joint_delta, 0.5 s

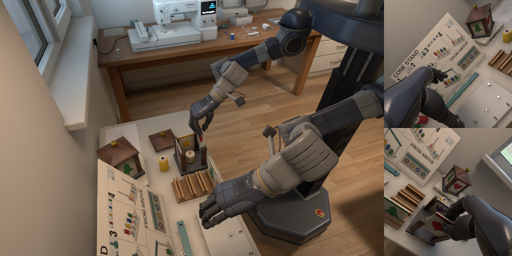R joints 29 64 -70 100 28 -93 58, 551 -103 165, 7 -1 -100, 99 -10 7, 0, tips 15 40 124, 24 54 125, 6 54 125, -10 42 56, -22 42 51. L joints -11 72 43 66 -17 -98 -48, 652 241 231, 0 0 -100, -92 40 0, 96, tips 15 12 123, 21 -106 124, 4 -106 125, -12 -107 122, -28 -104 102. Torso joints 521. Camera 834 446 728, -31 -68 -67, -90 43 -2

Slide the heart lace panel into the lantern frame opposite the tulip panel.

R528433433482434573515500t502511496i499494498m500495498r500499501l500500500
